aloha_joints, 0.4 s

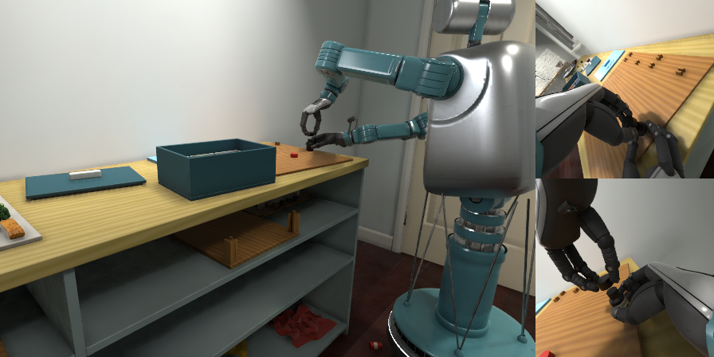R joints 66 -5 -84 74 -16 -45 152, 580 224 830, 28 89 -37, 95 -30 0, 24, tips 16 28 124, 24 67 125, 6 67 125. L joints 116 24 -112 86 80 -103 140, 582 230 885, 0 0 -100, -14 -99 0, 21, tips 15 -29 124, 24 -65 125, 7 -65 125. Torso joints 198. Base. Camera -435 1174 1068, 78 -56 -27, -58 -81 2
[2.025, 0.426, -1.955, 1.494, 1.390, -1.800, 2.440, 0.22, 0.015, -0.029, 0.124, 0.024, -0.065, 0.125, 0.007, -0.065, 0.125, 1.150, -0.079, -1.464, 1.292, -0.281, -0.794, 2.660, 0.25, 0.016, 0.028, 0.124, 0.024, 0.067, 0.125, 0.006, 0.067, 0.125, 0.198, 0.000, 0.000, 0.000]

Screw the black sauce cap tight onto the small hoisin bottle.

[2.009, 0.444, -1.968, 1.538, 1.341, -1.758, 2.401, 0.06, 0.016, -0.037, 0.122, 0.023, -0.061, 0.124, 0.007, -0.061, 0.123, 1.150, -0.080, -1.464, 1.290, -0.281, -0.793, 2.661, 0.10, 0.016, 0.037, 0.122, 0.023, 0.060, 0.123, 0.006, 0.062, 0.123, 0.198, 0.000, 0.000, 0.000]
